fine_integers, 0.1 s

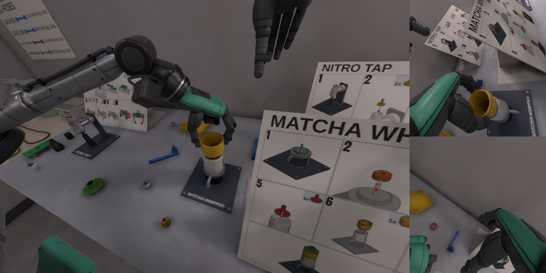R 513 45 1131, 0 0 -100, 100 0 0, 96, tips 15 -12 123, 21 106 124, 4 106 125, -13 107 122, -28 104 102. L 427 128 977, 1 -1 -100, -51 86 -1, 51, tips 15 -11 124, 24 -78 125, 7 -77 125, -10 -42 56, -22 -41 51. Base. Head 22 27. Camera 193 34 1202, 69 33 -64, 36 -93 -9
51297,4465,113091,-22208,-22211,13,9600,1495,-1195,12309,2111,10563,12424,394,10621,12531,-1255,10667,12163,-2815,10435,10223,42724,12775,97714,-8314,30218,-116,5122,1511,-1129,12439,2366,-7780,12523,663,-7721,12503,-1038,-4194,5619,-2164,-4081,5114,0,0,0,3832,4702

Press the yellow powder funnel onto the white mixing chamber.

51298,4455,113093,-22210,-22215,6,9600,1493,-1193,12310,2112,10562,12425,393,10620,12531,-1256,10666,12164,-2816,10434,10224,42759,12783,97141,-8301,30209,-124,3668,1683,-3893,11930,2262,-6381,12238,629,-6308,12109,-1011,-4178,5643,-2120,-4080,5116,-9,20,1,3834,4701
